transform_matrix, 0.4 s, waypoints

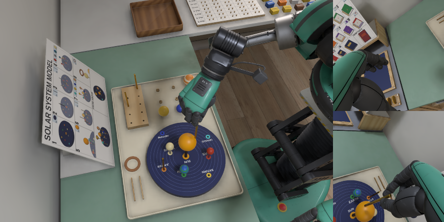R 523 -68 289, 3 2 -100, 87 48 3, 0, tips 15 39 125, 16 56 126, 6 44 69, -9 41 61, -21 40 55. L 404 252 320, 0 0 -100, -100 -1 0, 96, tips 15 12 123, 21 -106 124, 4 -106 125, -12 -107 122, -28 -104 102. Base. Camera 717 257 911, -17 -52 -84, -94 34 -2
right matrix: -0.484 0.874 0.029 0.523 0.875 0.484 0.018 -0.068 0.001 0.034 -0.999 0.289; gripper: 0.000; thumb: 0.015 0.039 0.125; index: 0.016 0.056 0.126; middle: 0.006 0.044 0.069; ring: -0.009 0.041 0.061; little: -0.021 0.040 0.055
left matrix: 0.011 -1.000 0.001 0.404 -1.000 -0.011 -0.005 0.252 0.005 -0.001 -1.000 0.320; gripper: 0.096; thumb: 0.015 0.012 0.123; index: 0.021 -0.106 0.124; middle: 0.004 -0.106 0.125; ring: -0.012 -0.107 0.122; little: -0.028 -0.104 0.102
base: 0.000 0.000 0.000

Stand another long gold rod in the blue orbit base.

right matrix: -0.555 0.831 0.035 0.495 0.832 0.554 0.032 -0.005 0.007 0.047 -0.999 0.228; thumb: 0.016 0.044 0.123; index: 0.017 0.052 0.124; ring: -0.010 0.040 0.061
